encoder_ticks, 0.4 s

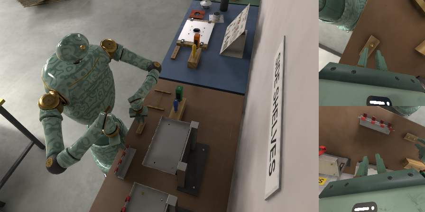R joints 82 47 -56 116 134 -137 75, 463 -213 288, 17 6 -98, -64 77 -6, 22. L joints 69 23 -85 113 102 -116 67, 371 51 81, 0 1 -100, 86 51 0, 22. Torso joints 321. Base. Camera 937 -535 1273, -34 50 -80, 87 48 -7
2980,2581,1409,3369,3570,490,2899,22,2835,2309,1086,3329,3212,727,2806,22,321,0,0,2048

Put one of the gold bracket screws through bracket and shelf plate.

2980,2581,1409,3369,3570,490,2899,22,2799,2308,1081,3308,3161,749,2776,22,321,0,0,2048
